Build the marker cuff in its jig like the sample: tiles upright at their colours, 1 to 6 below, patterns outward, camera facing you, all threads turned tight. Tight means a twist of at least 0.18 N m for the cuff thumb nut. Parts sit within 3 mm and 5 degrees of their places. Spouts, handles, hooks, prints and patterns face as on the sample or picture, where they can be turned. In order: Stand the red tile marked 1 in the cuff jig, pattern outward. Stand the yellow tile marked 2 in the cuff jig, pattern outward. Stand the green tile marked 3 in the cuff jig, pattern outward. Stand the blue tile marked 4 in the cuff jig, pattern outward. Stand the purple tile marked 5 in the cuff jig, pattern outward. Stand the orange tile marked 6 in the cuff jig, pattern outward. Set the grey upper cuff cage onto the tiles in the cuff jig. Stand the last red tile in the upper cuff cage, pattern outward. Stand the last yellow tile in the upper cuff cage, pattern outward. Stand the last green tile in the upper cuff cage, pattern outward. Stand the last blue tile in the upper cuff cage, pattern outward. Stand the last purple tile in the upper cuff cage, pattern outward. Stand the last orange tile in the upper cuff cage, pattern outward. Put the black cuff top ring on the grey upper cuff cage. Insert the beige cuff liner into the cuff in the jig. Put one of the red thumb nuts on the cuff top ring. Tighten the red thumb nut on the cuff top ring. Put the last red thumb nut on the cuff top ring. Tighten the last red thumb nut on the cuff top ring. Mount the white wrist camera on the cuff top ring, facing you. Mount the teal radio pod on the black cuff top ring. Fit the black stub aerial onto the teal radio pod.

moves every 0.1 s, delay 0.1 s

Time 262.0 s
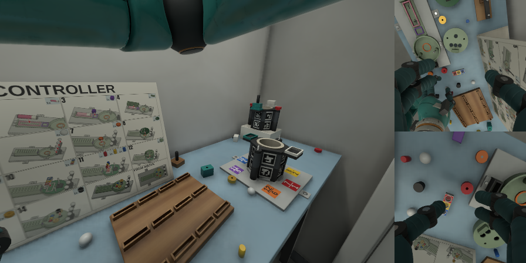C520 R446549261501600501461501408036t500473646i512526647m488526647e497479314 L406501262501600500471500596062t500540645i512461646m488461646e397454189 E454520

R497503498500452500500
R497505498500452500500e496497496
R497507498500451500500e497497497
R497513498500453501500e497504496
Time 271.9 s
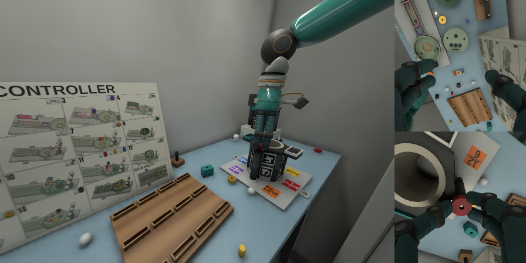C520 R546542338498600497454496411014t500484645i512515646m488516646e608448315 L406502262501600500471500596062t500540645i512461646m488461646e397454189 E454520

R501500499499556500500
R501501499499557499500
R500501499498557500500
R500501499499556500500
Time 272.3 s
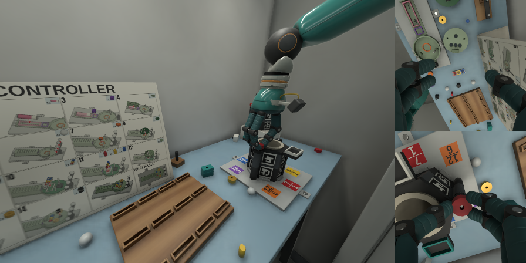C520 R547542338496600499403496477014t500484645i512515646m488516646e609447314 L406501262501600500471500596062t500540645i512461646m488461646e397454189 E454520

R500501499499556500500
R500501499499557500500
R500501499498557500500
R499501499498556500500
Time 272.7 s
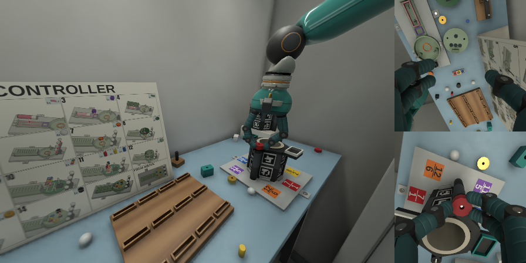C520 R546542338496600503419495559014t500484645i512515646m488516646e610447314 L406501262501600500471500596062t500540645i512461646m488461646e397454189 E454520

R499501499499556500500
R499501499499557500500
R499501500499557500500
R499501500499557500500
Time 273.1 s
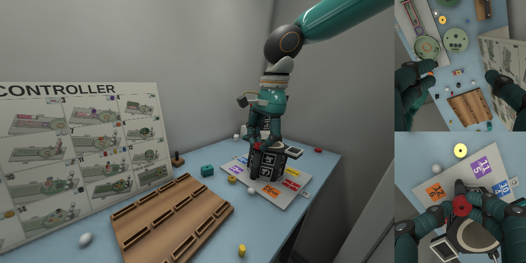C520 R546542337499600504492496600014t500484645i512515646m488516646e609447315 L406501262501600500471500596062t500540645i512461646m488461646e397454189 E454520

R499501500499556500500
R499501500498556500500
R499501501498557500500
R500501501499557500500
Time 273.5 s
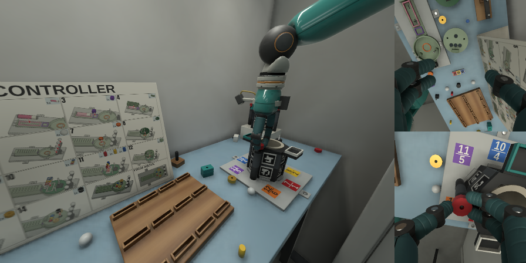C520 R546542338502600503570496571014t500484645i512515646m488516646e607448316 L406501262501600500471500596062t500540645i512461646m488461646e397454189 E454520

R500501501499552499500
R500501500499532500500
R500501500500512500500
hold
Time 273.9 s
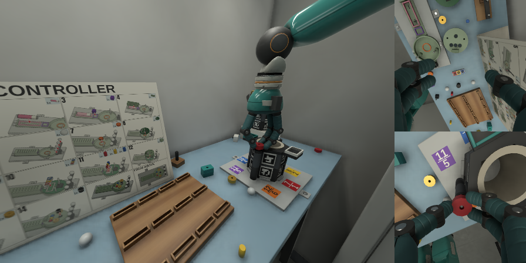C520 R546542338504600501598496518014t500484645i512515646m488516646e606449317 L406501262501600500471500596062t500540645i512461646m488461646e397454189 E454520

hold
R500501500500499500500t500514494i500488496m500488496
R500501500500498500500t500505499i500496499m500496499
R500501500499495500500t500499500i500501500m500501500
R500501500499489501500t500498500i500502500m500502500
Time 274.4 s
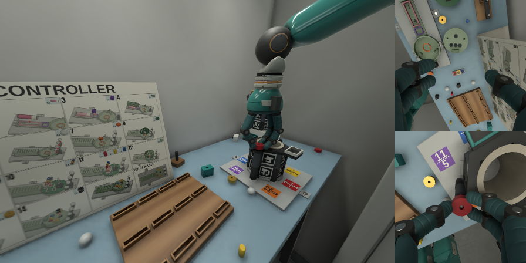C520 R545542338504600501598496518015t500483645i512515646m488516646e606449318 L406501262501600500471500596062t500540645i512461646m488461646e397454189 E454520

R500501500499477501500t500497500i500503500m500503500
R501501500500464501500t500496500i500504500m500504500
R501500500500453501500t500494500i500508500m500506500
R500499500499447501500t500495500i500506500
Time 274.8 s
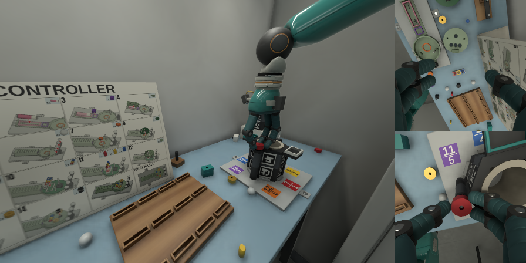C520 R546543338503600501587497550022t500479645i512518647m488520646e607449317 L406501262501600500471500596062t500540645i512461646m488461646e397454189 E454520

R500499500499445501500t500497500
R501500500500444501500
R501500500500444501500
R500500500500444501500
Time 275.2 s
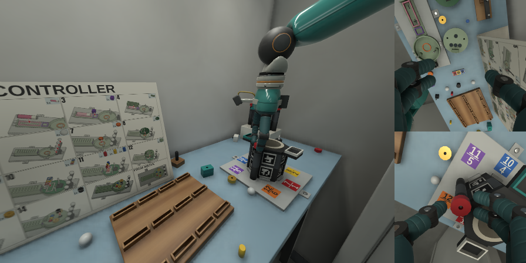C520 R546542338502600500522499598032t500475645i512524647m488524646e607448316 L406501262501600500471500596062t500540645i512461646m488461646e397454189 E454520

R500499500500444501500
R501499500501444501500
R501500501501444501500
R500501500501444501500
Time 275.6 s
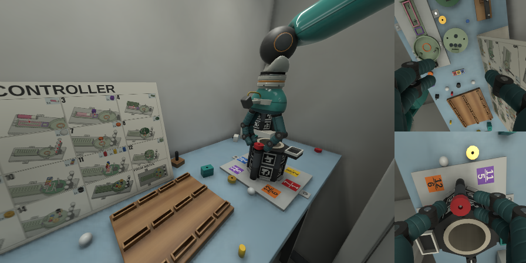C520 R546542338500600500441500581032t500475645i512524647m488524646e608447316 L406501262501600500471500596062t500540645i512461646m488461646e397454189 E454520

R499500500501444500500
R500500500501444500500
R500500500501444500500
R500500500501444500500
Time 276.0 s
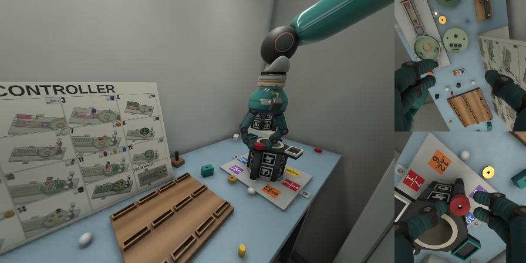C520 R546542338499600500400499508032t500475645i512524647m488524646e608447316 L406501262501600500471500596062t500540645i512461646m488461646e397454189 E454520

R500500500501444500500
R500500500501444500500
R500500500501444500500
R500500500501445500500
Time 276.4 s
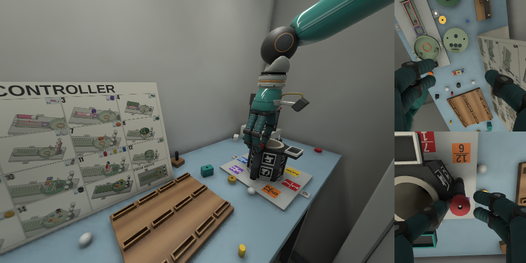C520 R546542338500600500428500430032t500475645i512524647m488524646e607447316 L406501262501600500471500596062t500540645i512461646m488461646e397454189 E454520

R500500500501445500500
R500500500501444500500
R500500500501444500500
R500500500501444501500e501504500
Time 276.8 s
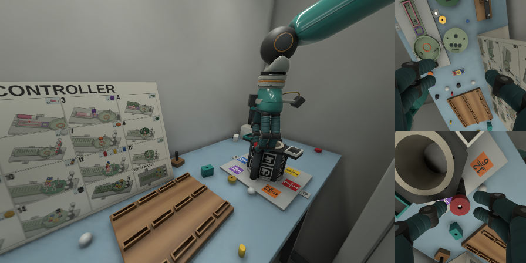C520 R546542338500600500505500400032t500475645i512524647m488524646e607447316 L406501262501600500471500596062t500540645i512461646m488461646e397454189 E454520

R500500500501444501500
R499500500501448500500
R501501500501468500500
R500500500500489500500
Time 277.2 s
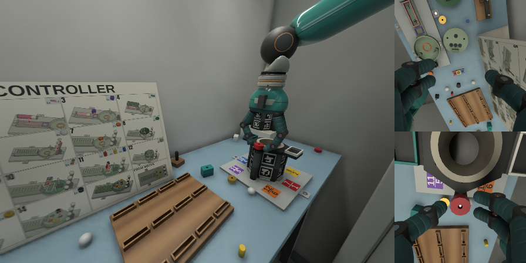C520 R546542338500600500577500436032t500475645i512524647m488524646e608448316 L406501262501600500471500596062t500540645i512461646m488461646e397454189 E454520

R500500500500498500500
R500500500
hold
R500500500500501500500t500504500i500496500m500497500
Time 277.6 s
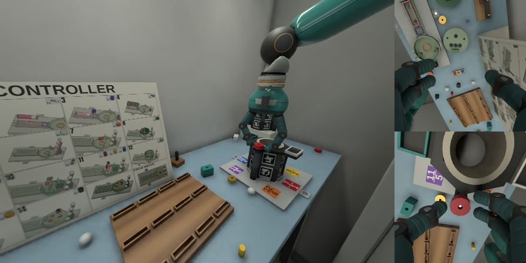C520 R546542338500600500583500444032t500475645i512524647m488524646e608448316 L406501262501600500471500596062t500540645i512461646m488461646e397454189 E454520

R500500500500504500500i500495500m500496500
R500500500500510500500t500504500i500495500m500496500
R500500500500523500500t500504500i500495500m500496500
R500500500499536500500t500504500i500495500m500496500
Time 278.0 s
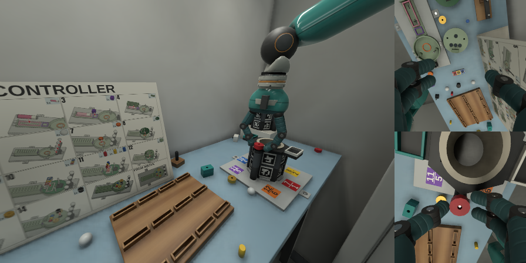C520 R546542338500600500579500438025t500478645i512520647m488521646e608448316 L406501262501600500471500596062t500540645i512461646m488461646e397454189 E454520

R500500500499546500500t500499500i500495500m500496500
R500501500499552499500t500499500i500495500m500496500
R500501500499555500500i500500499m500496501
R500500500499556500500i500501500m500496501
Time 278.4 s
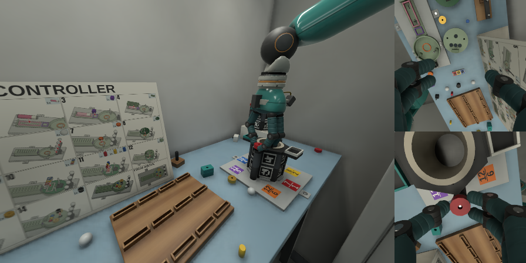C520 R546542338500600500524500403021t500478646i512516647m488517646e608448316 L406501262501600500471500596062t500540645i512461646m488461646e397454189 E454520

R500499500499556500500t500504499i500496499m500498499
R500500500499556500500t500512496i500489497m500492496
R500500500499556500500t500520492i500484494m500487493
R500500500499556500500t500520491i500483493m500485493
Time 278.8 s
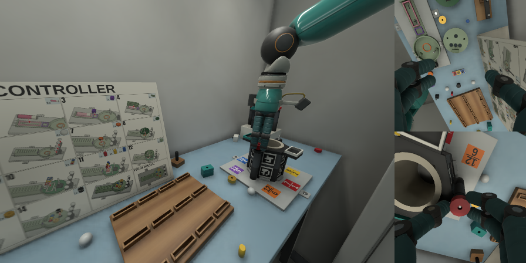C520 R546542338500600500443500418017t500480645i512514647m488515647e608447316 L406501262501600500471500596062t500540645i512461646m488461646e397454189 E454520

R500500500499556500500t500520491i500483493m500485494
R500499500499556500500
R500499500499556500500
R500500500499556500500
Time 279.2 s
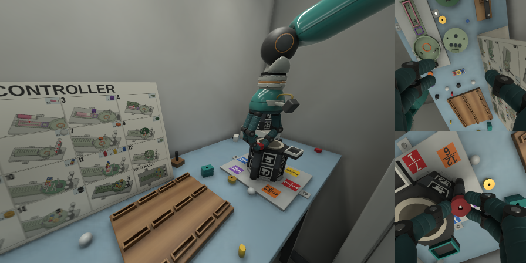C520 R546543338500600500401500489015t500482645i512513646m488514646e608447316 L406501262501600500471500596062t500540645i512461646m488461646e397454189 E454520

R500499500499556500500
R500499500498556500500
R500499500498556500500
R500499500499556500500
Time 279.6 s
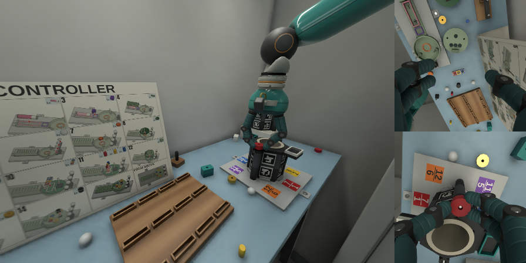C520 R546543338500600500427500568015t500482645i512513646m488514646e607447316 L406501262501600500471500596062t500540645i512461646m488461646e397454189 E454520

R500499500499556499500
R501499500499556499500
R501499500499557500500e502502499
R501499500499556500500
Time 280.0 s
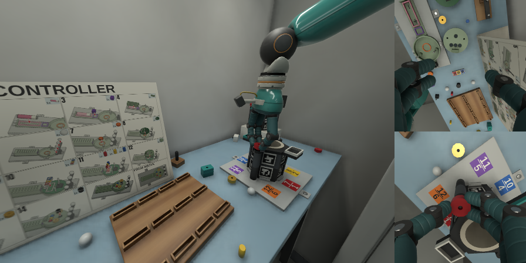C520 R546543338500600500503500600015t500482645i512513646m488514646e607447316 L406501262501600500471500596062t500540645i512461646m488461646e397454189 E454520

R500499500499556500500
R500499500499556500500
R500499499499556500500
R500499499499552500500
